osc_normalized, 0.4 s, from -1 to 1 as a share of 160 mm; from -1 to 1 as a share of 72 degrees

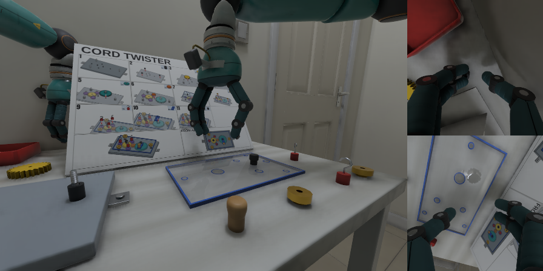R 464 -103 74, 0 0 -100, 74 67 1, 60, tips 0 -39 145, 12 38 147, -12 38 147. L 640 260 43, -1 0 -100, 97 -25 -1, 20, tips 0 19 146, 12 -18 147, -12 -18 147. Base. Head -11 9. Camera 178 -18 109, 97 -19 -16, -19 -98 0

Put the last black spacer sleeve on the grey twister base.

[0.000, 0.000, 0.000, 0.000, 0.000, 0.000, 0.03, 0.000, 0.000, 0.000, 0.000, 0.000, 0.000, 0.000, 0.000, 0.000, 0.013, -0.008, -0.028, 0.000, 0.000, 0.000, 0.68, 0.000, 0.000, 0.000, 0.000, 0.000, 0.000, 0.000, 0.000, 0.000, 0.000, 0.000, 0.000, 0.000, 0.000]
